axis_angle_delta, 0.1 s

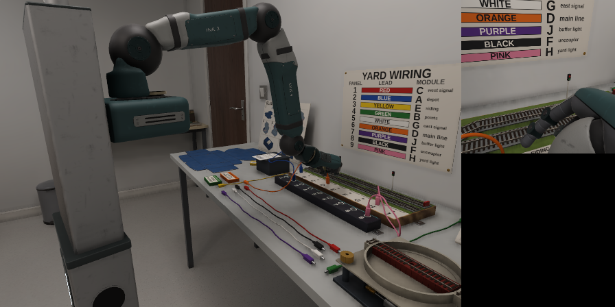R 674 -85 83, 54 38 -75, 63 -77 5, 4, tips 18 33 124, 27 59 126, 7 44 64. Base. Camera -175 -684 417, 56 79 -24, 81 -59 -4

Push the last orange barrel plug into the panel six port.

position: -3.2 -0.8 4.5; rotation: 0.01 0.12 -0.99 1.1; gripper: 0.5; thumb: -0.2 -0.1 0.0; index: -0.8 0.2 0.0; middle: -0.1 0.0 0.6
base: 0.0 0.0 0.0
